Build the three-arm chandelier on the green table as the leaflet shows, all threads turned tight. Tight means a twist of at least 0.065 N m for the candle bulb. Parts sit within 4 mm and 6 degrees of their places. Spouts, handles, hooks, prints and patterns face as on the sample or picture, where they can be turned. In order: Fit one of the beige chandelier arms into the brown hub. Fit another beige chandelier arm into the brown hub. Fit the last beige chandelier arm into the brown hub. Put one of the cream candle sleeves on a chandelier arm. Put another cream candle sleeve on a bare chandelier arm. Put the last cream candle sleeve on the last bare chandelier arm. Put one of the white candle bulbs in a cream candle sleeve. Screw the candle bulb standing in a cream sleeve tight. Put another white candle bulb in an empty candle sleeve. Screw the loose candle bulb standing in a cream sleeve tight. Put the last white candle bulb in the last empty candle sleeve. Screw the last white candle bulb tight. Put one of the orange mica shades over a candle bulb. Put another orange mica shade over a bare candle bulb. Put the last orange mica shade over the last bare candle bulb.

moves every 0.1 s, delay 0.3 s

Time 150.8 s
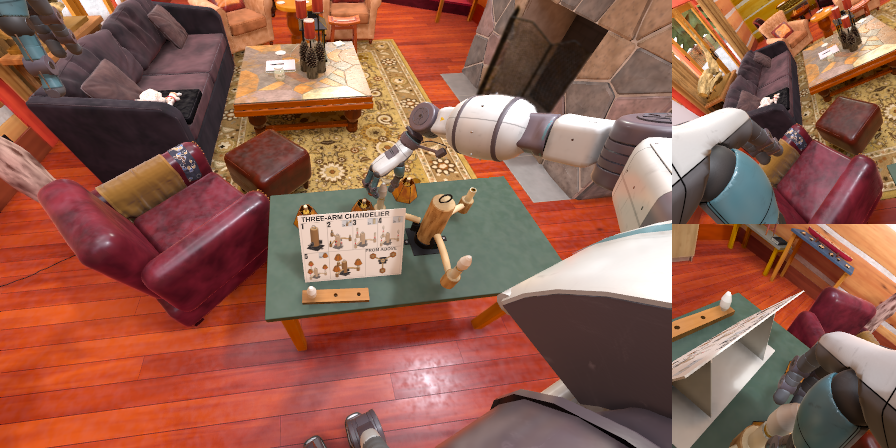C554 R539663404502600500410502456036t521530653i534586654m509586654e618571338 L397543354500600500541501409119t522514652i530370654m506370654e357566262

R500499501498443498500e454496524
R499499501499443498500
R499498501499443498500
R500499500499443498500
R500499500500443499500
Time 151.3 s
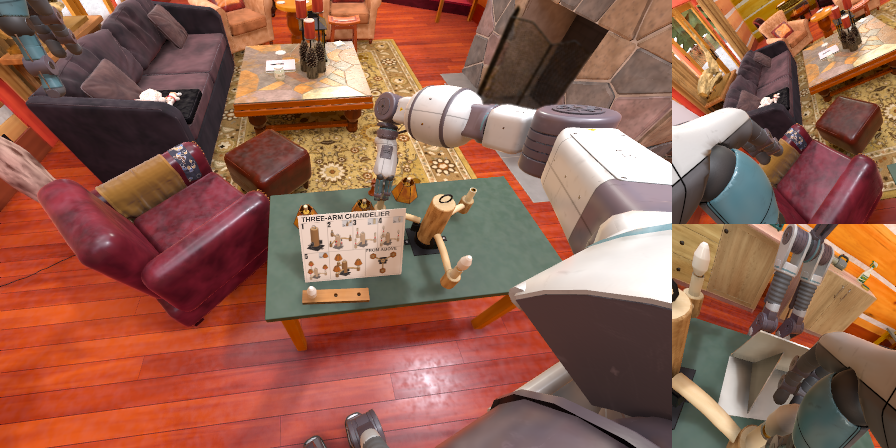C554 R540663405501600500494501400036t521530653i534586654m509586654e595572350 L397543354500600500541500409119t522514652i530370654m506370654e357566262

R500500500500443499500
R500499500500442499500
R500499500500442499500e513481499
R500499500500443500500
R500499500500443500500
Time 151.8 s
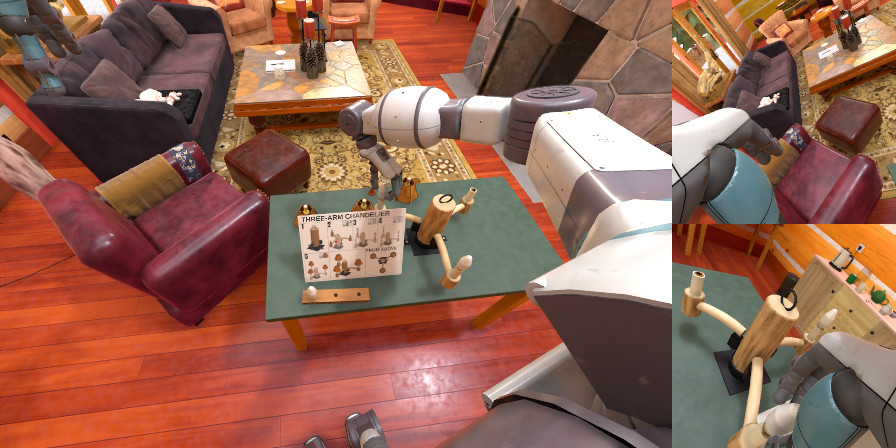C554 R539663405501600500584499446036t521530653i534586654m509586654e593567352 L397543354500600500541500409119t522514652i530370654m506370654e357566262

R501501499499443500500
R500499500500443501500
R501499500500443501500
R501499499500443501500
R501499499499443502500
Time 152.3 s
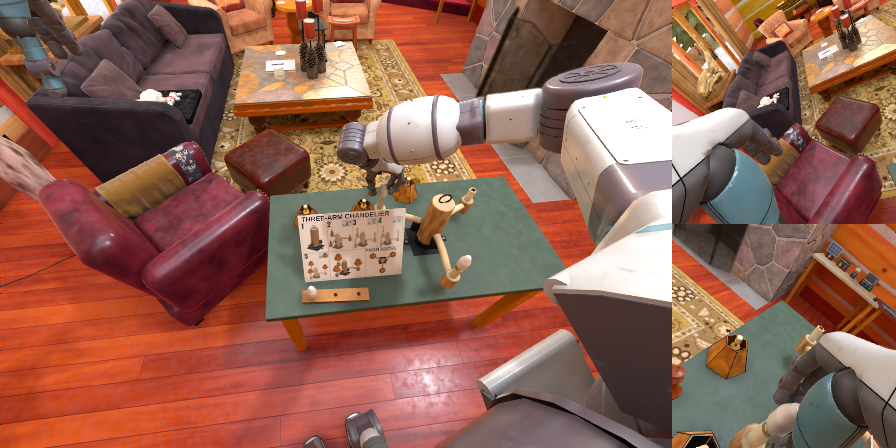C554 R539663404502600498589499546036t521530653i534586654m509586654e607557348 L397544355500600500541500409119t522514652i530370654m506370654e357566262

R500499500499443503500
R501499499499444503500t500501500i500501500
R501499500500450502500t500505500i500498500m500496500
R501499500500457502500t500506500i500496500m500495500e518487486
R501499500499471502500t500505500m500495500
